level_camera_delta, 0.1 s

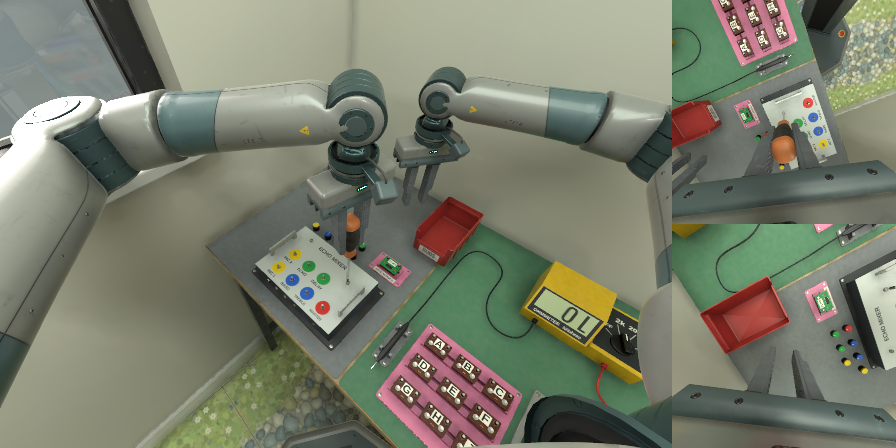R 189 506 522, 0 100 1, -98 0 -20, 30. L 24 437 335, 0 100 0, -84 0 -54, 29. Base. Head -12 49. Camera 630, 0 76 66, 100 0 0

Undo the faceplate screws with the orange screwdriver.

R500500500 L502500501500575500471 B500500500 E500500
